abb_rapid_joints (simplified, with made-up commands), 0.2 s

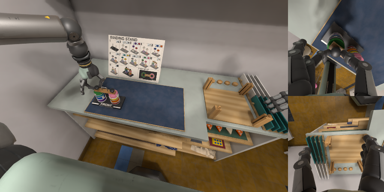R joints -20 129 12 96 -73 35 23, 472 -504 240, 0 0 -100, 0 100 0, 126, tips 0 -75 145, 23 74 147, 0 74 147, -23 74 147. L joints 130 52 -137 102 -72 20 -102, 519 381 141, 1 0 -100, 58 -82 0, 23, tips 0 21 145, 23 -78 145, 0 -20 147, -23 -78 145. Torso joints 674. Base. Head 12 50. Camera 130 15 596, 63 13 -77, 20 -98 0
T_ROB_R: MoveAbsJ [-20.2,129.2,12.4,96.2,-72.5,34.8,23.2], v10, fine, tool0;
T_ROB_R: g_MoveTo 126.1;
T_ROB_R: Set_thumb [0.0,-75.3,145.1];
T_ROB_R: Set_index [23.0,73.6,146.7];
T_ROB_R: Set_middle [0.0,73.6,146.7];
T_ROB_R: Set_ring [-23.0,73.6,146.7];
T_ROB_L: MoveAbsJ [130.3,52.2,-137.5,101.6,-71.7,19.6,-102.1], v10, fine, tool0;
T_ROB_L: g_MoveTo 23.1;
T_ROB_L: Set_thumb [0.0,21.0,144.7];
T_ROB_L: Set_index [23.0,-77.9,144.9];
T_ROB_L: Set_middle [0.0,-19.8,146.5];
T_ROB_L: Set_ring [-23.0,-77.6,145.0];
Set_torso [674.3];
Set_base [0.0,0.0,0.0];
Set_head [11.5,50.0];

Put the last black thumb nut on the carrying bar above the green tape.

T_ROB_L: MoveAbsJ [130.2,52.3,-137.5,101.8,-71.6,19.6,-102.1], v10, fine, tool0;
T_ROB_L: g_MoveTo 24.7;
T_ROB_L: Set_thumb [0.0,21.7,144.5];
T_ROB_L: Set_index [23.0,-78.6,144.7];
T_ROB_L: Set_middle [0.0,-20.2,146.2];
T_ROB_L: Set_ring [-23.0,-77.3,145.2];
Set_base [0.0,-0.1,0.0];
Set_head [11.4,50.0];
